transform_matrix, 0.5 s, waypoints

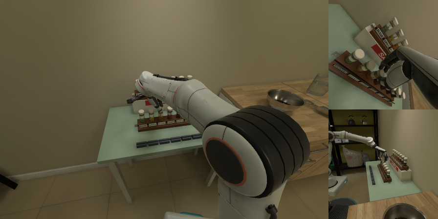R 643 276 132, 15 -31 -94, 95 31 5, 26, tips 21 44 176, 34 91 178, 9 90 178, -14 62 79, -31 59 72. Base. Head 7 38. Camera 27 169 614, 78 10 -62, 13 -99 0
matrix: -0.275 0.950 0.150 0.643 0.901 0.309 -0.306 0.276 -0.337 0.051 -0.940 0.132; gripper: 0.026; thumb: 0.021 0.044 0.176; index: 0.034 0.091 0.178; middle: 0.009 0.090 0.178; ring: -0.014 0.062 0.079; little: -0.031 0.059 0.072
base: 0.000 0.000 0.000
head: 0.131 0.669

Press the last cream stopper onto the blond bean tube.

matrix: -0.264 0.947 0.182 0.643 0.897 0.310 -0.314 0.276 -0.354 0.081 -0.932 0.120; gripper: 0.011; thumb: 0.023 0.066 0.170; index: 0.032 0.079 0.175; middle: 0.008 0.079 0.174; ring: -0.014 0.061 0.079; little: -0.030 0.059 0.072
head: 0.123 0.673
